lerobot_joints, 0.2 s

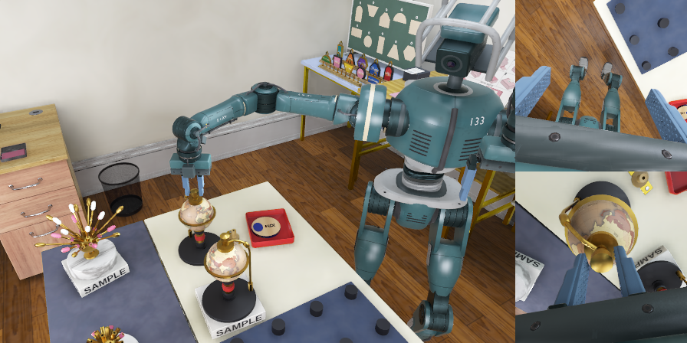R joints 20 94 -22 67 -86 90 142, 325 -683 1021, 0 0 -100, -23 97 0, 30. L joints 133 10 -111 66 -47 97 -129, 479 44 1256, 0 0 -100, 0 -100 0, 110. Torso joints 431. Base. Camera 1189 -229 1723, -80 -24 -55, -28 96 -1
{"right_j1.pos": 20.1, "right_j2.pos": 94.3, "right_j3.pos": -22.0, "right_j4.pos": 66.6, "right_j5.pos": -85.6, "right_j6.pos": 90.0, "right_j7.pos": 141.5, "right_grip.pos": 28, "left_j1.pos": 133.1, "left_j2.pos": 9.8, "left_j3.pos": -111.4, "left_j4.pos": 66.0, "left_j5.pos": -46.8, "left_j6.pos": 97.4, "left_j7.pos": -129.2, "left_grip.pos": 100, "t1.pos": 431.2, "forward.pos": 0.0, "left.pos": 0.0, "turn_left.pos": 0.0}

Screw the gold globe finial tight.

{"right_j1.pos": 20.1, "right_j2.pos": 94.2, "right_j3.pos": -21.9, "right_j4.pos": 66.6, "right_j5.pos": -85.7, "right_j6.pos": 90.1, "right_j7.pos": 114.5, "right_grip.pos": 27, "left_j1.pos": 133.1, "left_j2.pos": 9.8, "left_j3.pos": -111.4, "left_j4.pos": 66.0, "left_j5.pos": -46.8, "left_j6.pos": 97.4, "left_j7.pos": -129.2, "left_grip.pos": 100, "t1.pos": 431.3, "forward.pos": 0.0, "left.pos": 0.0, "turn_left.pos": 0.0}
